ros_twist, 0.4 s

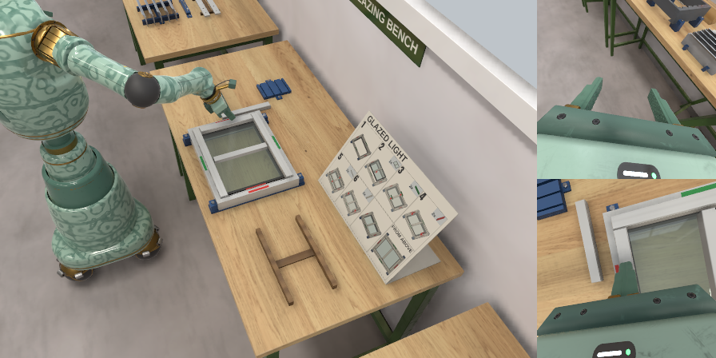R 404 -550 941, 42 -24 -88, -50 -87 0, 0. L 341 506 1005, 74 35 -58, 42 -91 -2, 80. Base. Camera -462 -1409 2017, 51 40 -76, 62 -78 0

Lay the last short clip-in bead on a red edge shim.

right_twist: {linear: {x: 0.002, y: 0.001, z: 0.024}, angular: {x: 0.01, y: 0.01, z: 0.00}}
right_gripper: {position: 0.000}
left_twist: {linear: {x: 0.000, y: 0.000, z: 0.000}, angular: {x: 0.00, y: 0.00, z: 0.00}}
left_gripper: {position: 0.080}
cmd_vel: {linear: {x: 0.000, y: 0.000}, angular: {z: 0.000}}
